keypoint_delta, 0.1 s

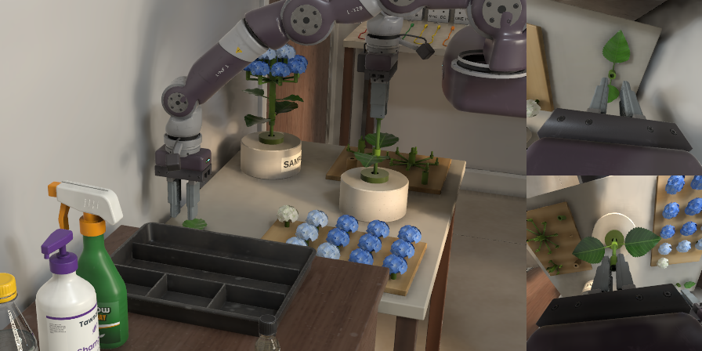R 242 508 1646, 1 100 0, -31 1 -95, 13. L -136 664 1484, 0 100 1, -96 0 29, 24. Base. Camera 1446, 1 37 93, 100 -2 0

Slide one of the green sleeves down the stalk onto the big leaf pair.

R500529501495500487503499512 L500500500 B500500500
